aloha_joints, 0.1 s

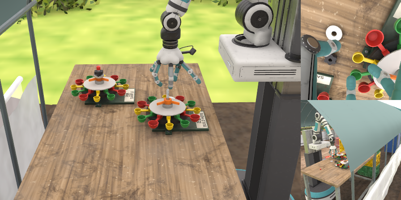R joints -6 12 143 0 26 -50, 378 32 110, 0 0 -100, 58 82 0, 63, tips 0 -39 147, 113 -36 129, 24 32 147, -23 32 147, -112 -37 129. Torso joints 725. Base. Camera 462 1385 722, 0 -89 -46, -100 1 -1
[-0.097, 0.204, 2.491, 0.006, 0.450, -0.867, 0.40, 0.000, -0.039, 0.147, 0.113, -0.036, 0.129, 0.024, 0.032, 0.147, -0.023, 0.032, 0.147, -0.112, -0.037, 0.129, 0.725, 0.000, 0.000, 0.000]

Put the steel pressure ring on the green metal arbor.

[0.014, 0.344, 2.498, -0.022, 0.299, -1.046, 0.40, 0.000, -0.039, 0.147, 0.112, -0.036, 0.130, 0.023, 0.031, 0.147, -0.023, 0.031, 0.146, -0.112, -0.037, 0.130, 0.725, 0.000, 0.000, 0.000]
